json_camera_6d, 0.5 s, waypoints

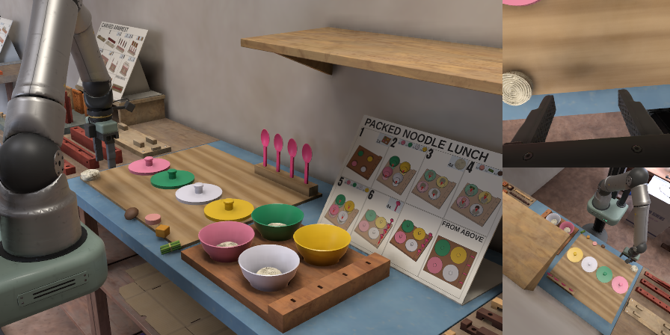R -415 -21 1609, 1 94 35, 62 27 -73, 70. Base. Camera 650, -2 -93 -36
{"arm": {"position": [-0.415, -0.021, 1.609], "rotation": [0.782, -0.228, 0.580, 0.624, 0.266, -0.735], "gripper": 0.070}, "base": [0.000, 0.000, 0.000]}

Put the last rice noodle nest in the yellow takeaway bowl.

{"arm": {"position": [-0.488, -0.021, 1.699], "rotation": [0.781, -0.233, 0.579, 0.624, 0.271, -0.733], "gripper": 0.070}, "base": [0.000, 0.000, 0.000]}
